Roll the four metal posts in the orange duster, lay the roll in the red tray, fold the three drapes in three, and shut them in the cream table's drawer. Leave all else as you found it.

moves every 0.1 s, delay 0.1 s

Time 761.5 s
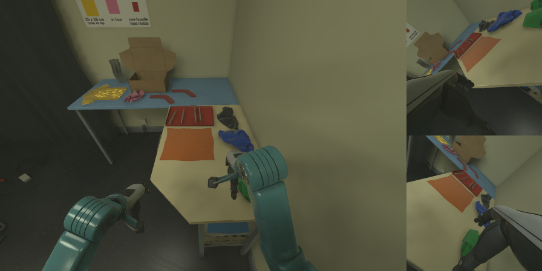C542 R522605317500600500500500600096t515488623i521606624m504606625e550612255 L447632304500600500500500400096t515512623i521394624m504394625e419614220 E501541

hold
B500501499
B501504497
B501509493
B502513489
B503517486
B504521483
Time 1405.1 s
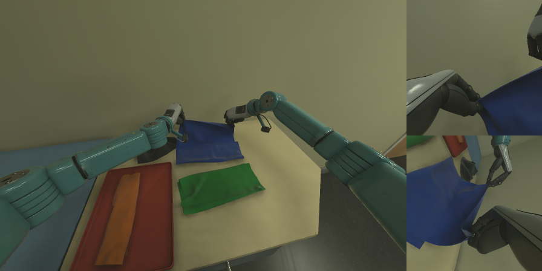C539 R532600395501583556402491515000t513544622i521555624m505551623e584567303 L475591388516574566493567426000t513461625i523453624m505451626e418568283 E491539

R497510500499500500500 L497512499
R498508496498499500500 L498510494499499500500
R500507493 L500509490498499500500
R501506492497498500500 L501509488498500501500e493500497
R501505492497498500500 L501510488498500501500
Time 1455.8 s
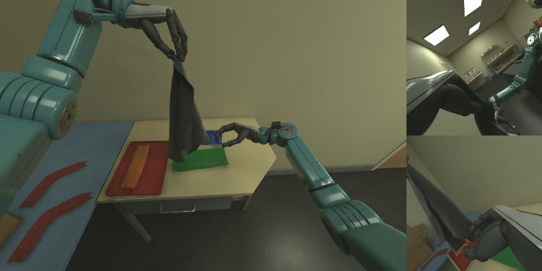C541 R516595350412526460459500591033t515524625i521571625m504571626e584595278 L484525350549586485414550502000t514461625i519449626m504451626e430533302 E500541

R497499490500508500500t501508499i500497500m500498500
R496497487500511500500t500502500i500498500m500497500e515512476
R496497486500512500500t500503500i500499500m500499500
R496497486500512500500t500508498i500495499m500496499
R495497486500511500500t500501500i500499500m500499500
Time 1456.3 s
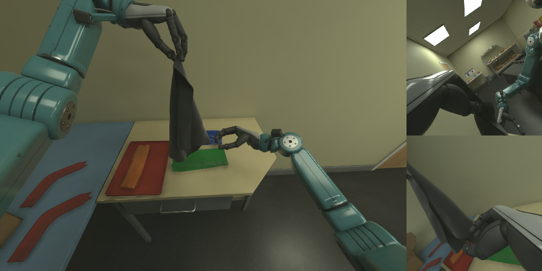C541 R514594345406527477476500597025t515529624i521569625m504568625e590601267 L484525350549586485414550502000t514461625i519449626m504451626e430533303 E500541

R495497486500511501500t500497500i500498500
R495497486500511501500
R495497486500511500500
R495497486499512500500
R494497486499511501500
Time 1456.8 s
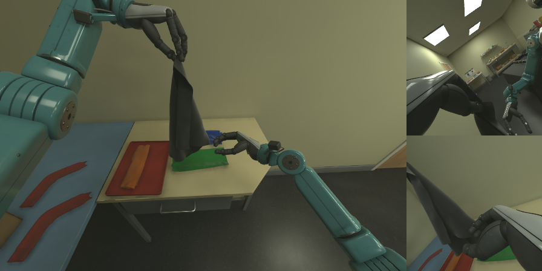C541 R511592338404526497497500600026t515526624i521567625m504568625e593605256 L484525350549586485414550502000t514461625i519449626m504451626e430533303 E500541

R492498488500510500500
R491498492500509500500
R489499497500508500500
R487500501500507500500
R485500502500506500500
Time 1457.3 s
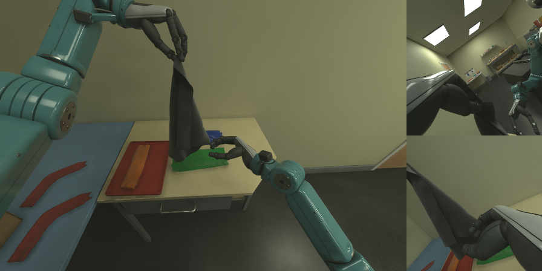C541 R506591335404526514514500599026t515526624i521567625m504568625e583612248 L484525350549586485414550502000t514461625i519449626m504451626e430533303 E500541

R484500501500506500500
R484500501500506500500e479505497
R485500501500506500500e485503500
R487500502500505500500e488502501
R487500502500503500500e488501502
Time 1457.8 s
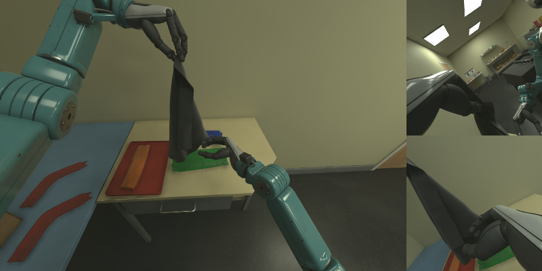C541 R499591336406526523524500597026t515526624i521567625m504568625e572615247 L484525350549586485413550502000t514461625i519449626m504451626e430533303 E500541

R488500502e492500504
R489500503e496499506
R490500503e498499507
R490500503e498498507
R490500503e498498507
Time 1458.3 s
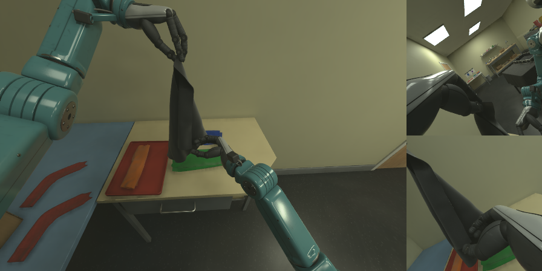C541 R492591338406526524525500597026t515526624i521567625m504568625e569614250 L484525350549586485414550502000t514461625i519449626m504451626e430533303 E500541

R490500503e498498507
R490500503e497499507
R491500502e497499507
R492500502e499498506
R494500501e501498505
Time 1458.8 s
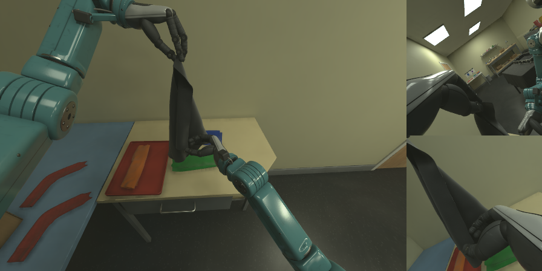C541 R488591339406526524525500597026t515526624i521567625m504568625e568613254 L484525350549586485414550502000t514461625i519449626m504451626e430533303 E500541

Re502498503
hold
R500500500
hold
hold
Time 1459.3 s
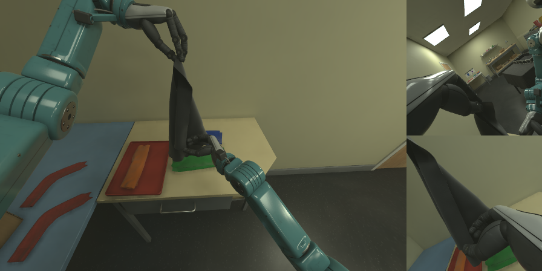C541 R487591339406526524525500597026t515526624i521567625m504568625e569613255 L484525350549586485414550502000t514461625i519449626m504451626e430533303 E500541

hold
hold
hold
hold
hold
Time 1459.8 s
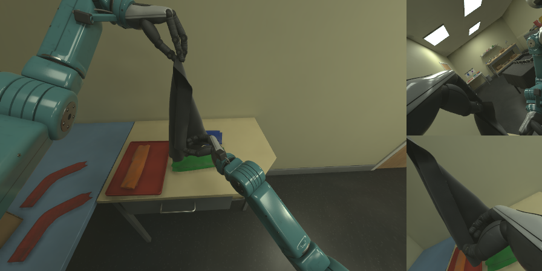C541 R487591339406526524525500597026t515526624i521567625m504568625e569613255 L484525350549586485414550502000t514461625i519449626m504451626e430533303 E500541

hold
hold
hold
hold
hold
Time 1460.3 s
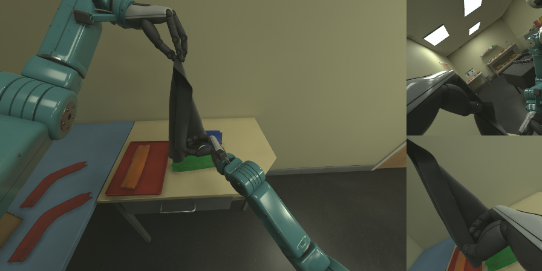C541 R487591339406526524525500597026t515526624i521567625m504568625e568613255 L484525350549586485414550502000t514461625i519449626m504451626e430533303 E500541

hold
hold
hold
hold
hold
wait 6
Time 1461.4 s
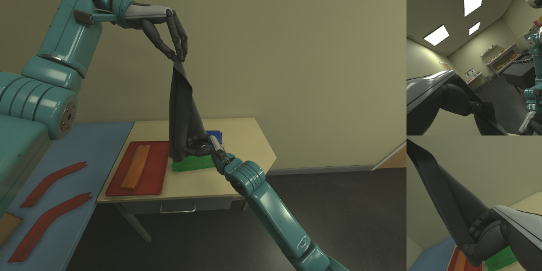C541 R487591339406526524525500597026t515526624i521567625m504568625e568613255 L484525350549586485414550502000t514461625i519449626m504451626e430533303 E500541

hold
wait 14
R497501502e501499504
R494501503e502497507
R492501503500499500500e503496509
R491502503500498500500e502496510
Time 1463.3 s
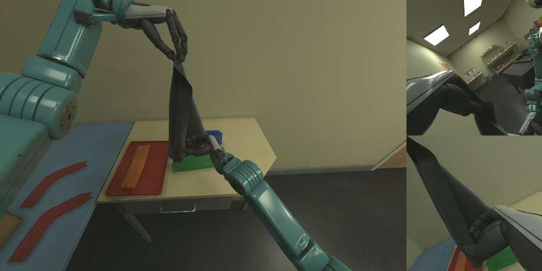C541 R485592340406526523524500597026t515526624i521567625m504568625e569612257 L484525350549586485414550502000t514461625i519449626m504451626e430533303 E500541

R491502504500498500500
R491502504500498499500
R492501504501498499500
R493501503
R496500501500499500500
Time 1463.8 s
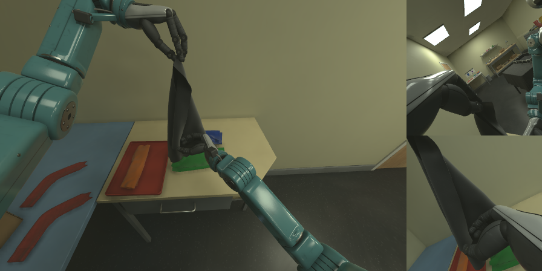C541 R480592342406526520521499598026t515526624i521567625m504568625e568611261 L484525350549586485414550502000t514461625i519449626m504451626e430533303 E500541

hold
hold
hold
hold
hold
hold
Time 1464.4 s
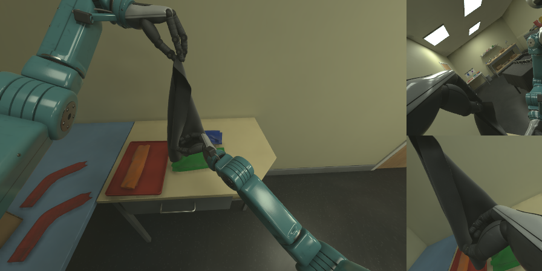C541 R480592342406526520520500598026t515526624i521567625m504568625e568610261 L484525350549586485414550502000t514461625i519449626m504451626e430533303 E500541

R504500499500502501500t500497500i500503500m500503500
R507500498500503501500t500492500i500508500m500508500
R510500496500504500500
R512500495500505500500e505503491
R512500495500505500500e507502492
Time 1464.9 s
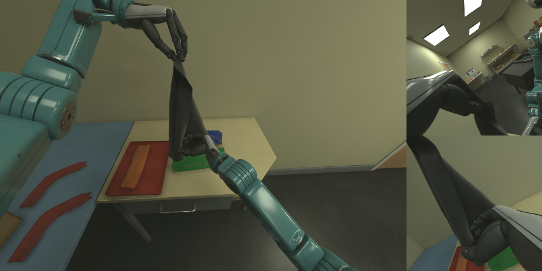C541 R484592341407526525526500597041t515519624i521575625m504575625e568612257 L484525350549586485414550502000t514461625i519449626m504451626e430533303 E500541

R512500496500505500500e507502493
R513500496500506500500e506502492
R512500495500506500500e506502492
R511500496500505500500e506501493
R509500497500503500500e505501496
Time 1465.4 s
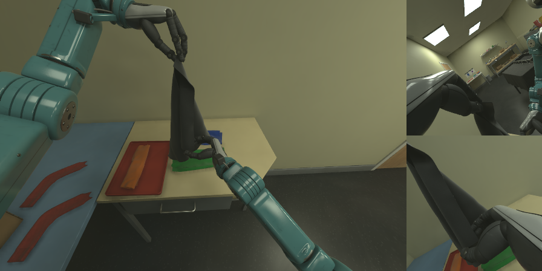C541 R491592339410526534535500594042t515518624i521575625m504575625e572613253 L484525350549586485414550502000t514461625i519449626m504451626e430533303 E500541

R505500498e503500498
Re501500499
hold
hold
hold
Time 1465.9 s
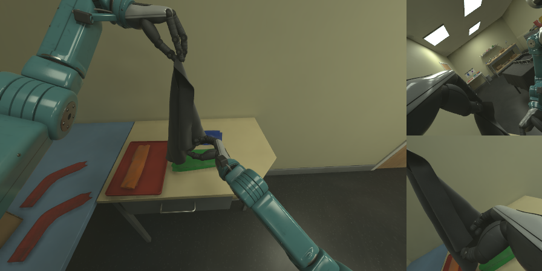C541 R492592338410526535536500593042t515518624i521575625m504575625e573613253 L484525350549586485414550502000t514461625i519449626m504451626e430533303 E500541

hold
hold
hold
hold
hold
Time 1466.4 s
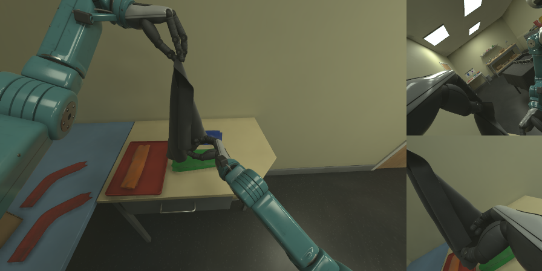C541 R492592338410526535536500593042t515518624i521575625m504575625e573613253 L484525350549586485414550502000t514461625i519449626m504451626e430533303 E500541

hold
hold
hold
hold
hold
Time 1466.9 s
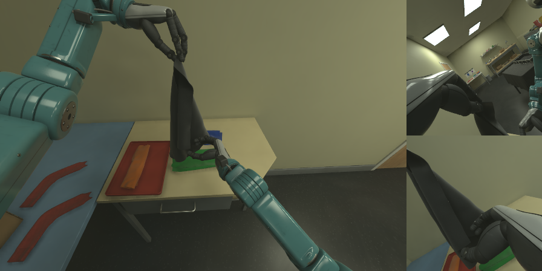C541 R492592338410526535536500593042t515518624i521575625m504575625e573613253 L484525350549586485414550502000t514461625i519449626m504451626e430533303 E500541

hold
hold
hold
hold
hold
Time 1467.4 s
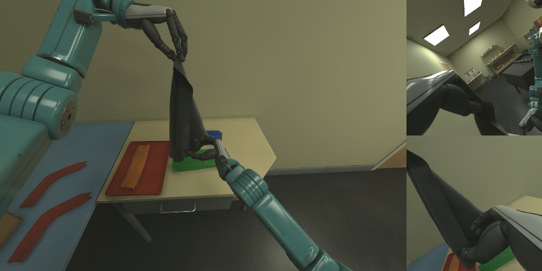C541 R492592338410526535536500593042t515518624i521575625m504575625e573613253 L484525350549586485414550502000t514461625i519449626m504451626e430533303 E500541

hold
hold
hold
hold
hold
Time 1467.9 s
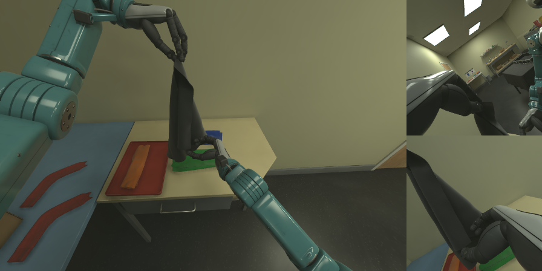C541 R492592338410526535536500593042t515518624i521575625m504575625e573613253 L484525350549586485414550502000t514461625i519449626m504451626e430533303 E500541

hold
hold
hold
hold
hold
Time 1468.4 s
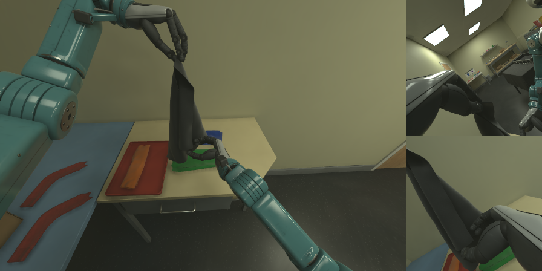C541 R492592338410526535536500593042t515518624i521575625m504575625e573613253 L484525350549586485414550502000t514461625i519449626m504451626e430533303 E500541

hold
hold
R497499501
R495498501
R493498501e499498507
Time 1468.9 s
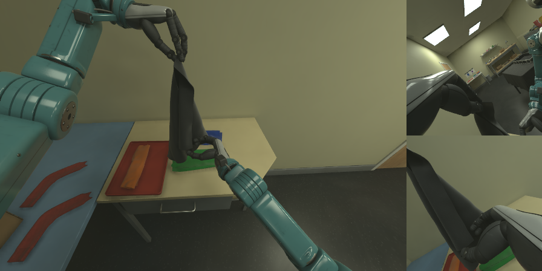C541 R491592338410526535536500593042t515518624i521575625m504575625e572613253 L484525350549586485414550502000t514461625i519449626m504451626e430533303 E500541

R492498501500499500500e501496510
R492498501e501496510
R492498501500498500500e500496509
R493498501e499497508
R494498501
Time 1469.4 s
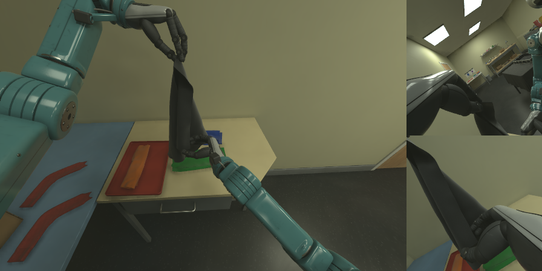C541 R487591339409526533534500594042t515518624i521575625m504575625e572611258 L484525350549586485414550502000t514461625i519449626m504451626e430533303 E500541

hold
hold
hold
hold
R499500501
R498501501
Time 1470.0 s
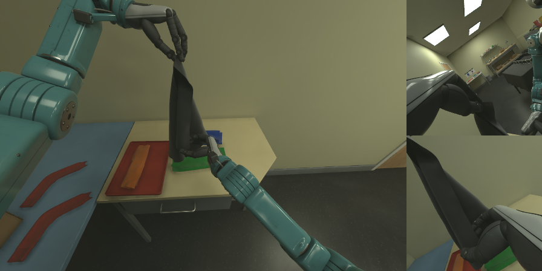C541 R486591339409526533534500594042t515518624i521575625m504575625e571611258 L484525350549586485414550502000t514461625i519449626m504451626e430533303 E500541

R497501501500499500500
R498501501
R499501501
hold
hold
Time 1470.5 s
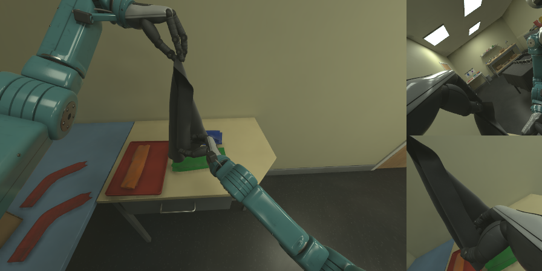C541 R485591339409526532533500594042t515518624i521575625m504575625e571611259 L484525350549586485414550502000t514461625i519449626m504451626e430533303 E500541

hold
hold
Rt500504500i500497500m500496500
Rt500505500i500496500m500495500
Rt500505500i500496500m500495500
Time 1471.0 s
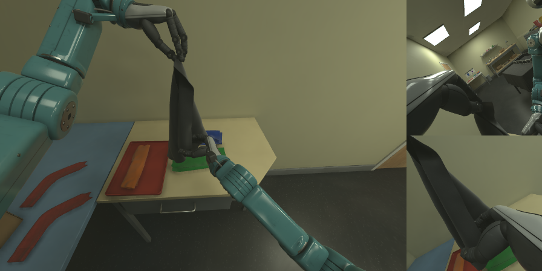C541 R485591339409526532533500594039t515520624i521574625m504574625e571611259 L484525350549586485414550502000t514461625i519449626m504451626e430533303 E500541

Rt500504500i500496500m500495500
Rt500504500i500496500m500495500
Ri500496500m500495500
Rt500504500i500496500m500495500
Rt500504500i500496500m500495500
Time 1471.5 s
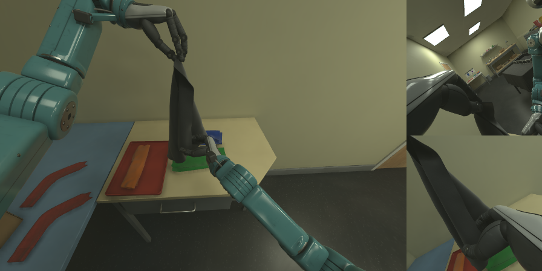C541 R485591339409526532533500594025t515526624i521567625m504565626e571611259 L484525350549586485414550502000t514461625i519449626m504451626e430533303 E500541

Rt500504500i500496500m500495500
Rt500504500i500496500m500494500
Rt500504500i500496500m500494500
Rt500504500i500496500m500494500
Rt500504500i500496500m500494500
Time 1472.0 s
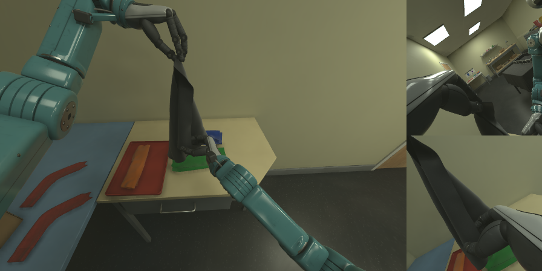C541 R485591339409526532533500594013t515532624i521562625m505558626e571611259 L484525350549586485414550502000t514461625i519449626m504451626e430533303 E500541

Rt500504500i500496500m500494499
Rt500504500i500496500m500494499
Rt499504500i500496500m500495500
Rt499505500i500495500m500496500
Rt500505500i500495500m500496500
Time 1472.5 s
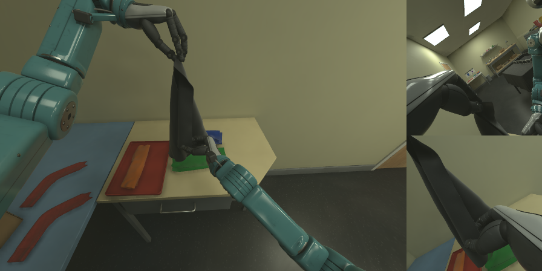C541 R485591339409526532533500594000t515537624i521556625m504549625e571611259 L484525350549586485414550502000t514461625i519449626m504451626e430533303 E500541

Rt500505500i500495500
Rt500507499i500495499
Rt500508499i500494499
Rt500508498i499496499m500496498
Rt501516494i499491496m500493496
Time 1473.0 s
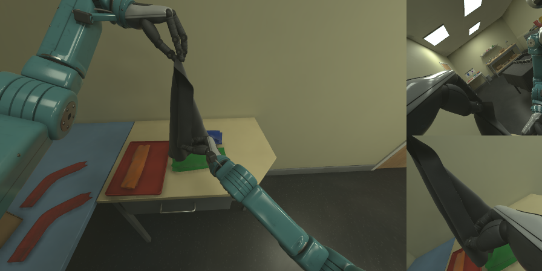C541 R485591339409526532533500594000t516539626i522552626m504549627e571611259 L484525350549586485414550502000t514461625i519449626m504451626e430533303 E500541

Rt502523491i498486494m501491495
Rt502524490i498485493m501491495
Ri498485494
hold
hold
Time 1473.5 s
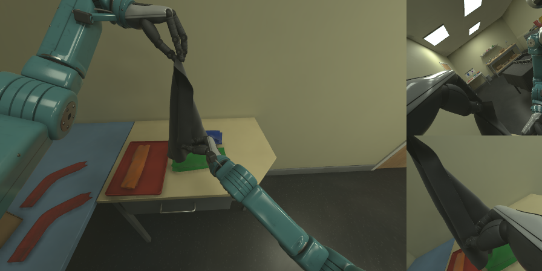C541 R485591339409526532533500594000t515540625i520551626m504548626e571611259 L484525350549586485414550502000t514461625i519449626m504451626e430533303 E500541

hold
hold
hold
hold
hold
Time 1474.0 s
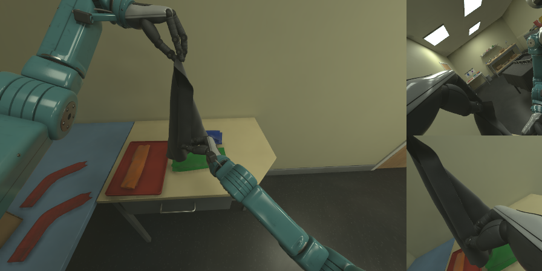C541 R485591339409526532533500594000t516540625i522551626m504548626e571611259 L484525350549586485414550502000t514461625i519449626m504451626e430533303 E500541

hold
hold
hold
hold
hold
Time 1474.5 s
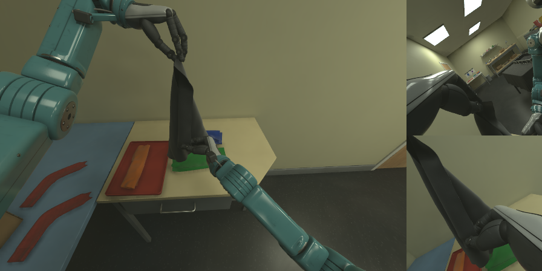C541 R485591339409526532533500594000t516540625i522551626m504548626e571611259 L484525350549586485414550502000t514461625i519449626m504451626e430533303 E500541

hold
hold
R502498500500500499500
R505496500500499498500 L499500500499499501500
R510493501500498496500 L499500500498496501500
R514491502500497495500 L498501501498495501500
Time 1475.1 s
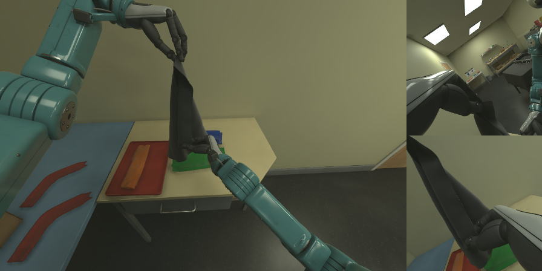C541 R487590340409529531532499595000t516540625i522551626m504548626e574610261 L484525350549586485413549499000t514461625i519449626m504451626e429534303 E500541

R516490502500497495500 L498501501498494500500
R517490502500497494500 L498500501498494500500
R517488501500497494500 L498501500498494500500
R517488501500497494500 L498501500497494501500
R517489502501497494500 L498501501497494501500
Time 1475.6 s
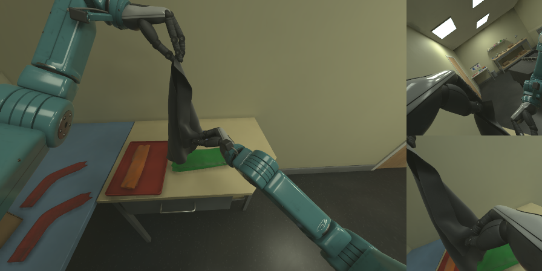C541 R497584340412539526526495596000t516540625i522551626m504548626e584603267 L483525351550586487413548486000t514461625i519449626m504451626e425539302 E500541

R517489502501497494500e522483511 L498501501497494500500
R517489502501498494500e522482510 L498501501498494500500
R517489502501498493500e520483508 L498500501498494500500
R517488502501497493500 L498501501497494500500
R517488502501497493500 L498502501497494500500
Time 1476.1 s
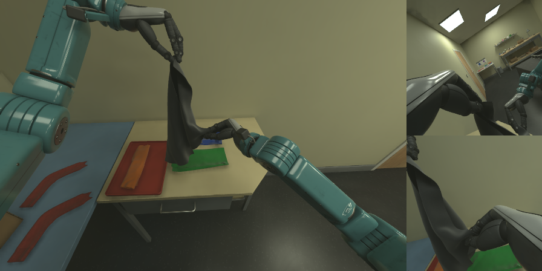C541 R506578341416549523521490597000t516540625i522551626m504548626e595594272 L482526351551585489416547474000t514461625i519449626m504451626e422542301 E500541

R516488503501497493500 L498503501497495500500
R516487504502497492500 L497505502497495500500
R515487505502497491500 L497506502497495499500
R515487506502497490500 L497506502497495499500
R515487506503497490500 L497506502497496499500
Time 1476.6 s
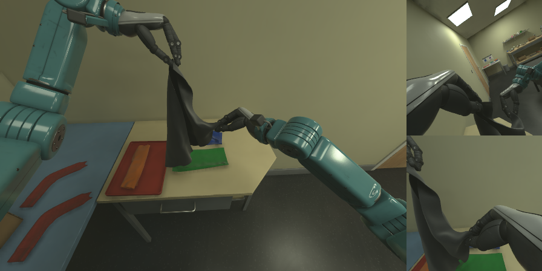C541 R514573343423560521514484598000t516540625i522551626m504548626e603584277 L481528352553584489419546465000t514461625i519449626m504451626e419546300 E500541

R515487505503497491500 L497506502496496500500
R514487505503498491500 L497506501496496499500
R514486505503498491500 L497506501497495499500
R514487505503498491500 L497506502497495499500
R515487505504498491500 L497506502497496499500
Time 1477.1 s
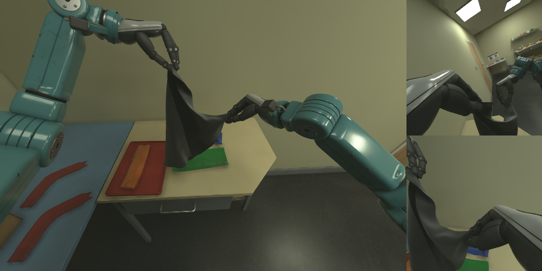C541 R522566346433571521507477597000t516540625i522551626m504548626e607575279 L479532353555583488423545455000t514461625i519449626m504451626e416550299 E500541

R515487505504498491500 L497507502497496499500
R514487505504498491500 L497506502497495499500
R513488505504498491500 L498506502497495499500
R512489506504499491500 L498508502496496498500
R510491506505499490500 L498510502497495498500e492508496
